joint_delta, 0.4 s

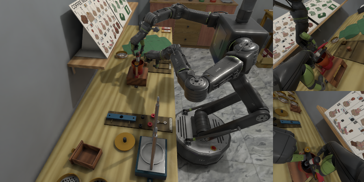R joints 95 21 -89 81 79 -61 28, 580 0 223, -3 0 -100, 82 58 -3, 18, tips 15 24 124, 15 71 125, 6 43 73, -10 40 62, -22 39 57. L joints 74 44 -81 123 33 -58 60, 495 50 180, 29 -17 -94, -81 47 -34, 32, tips 15 -14 108, 16 -79 109, 6 -44 74, -10 -40 66, -22 -39 60. Torso joints 358. Base. Camera 442 980 760, 11 -74 -66, -99 -15 0

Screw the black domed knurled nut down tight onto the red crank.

R490426511380517498446501t500500500i500500500m500501501r500500503l501500502 L500499500498501501499501t500500500i500500500m500500500r500500500l500500500 B500500500
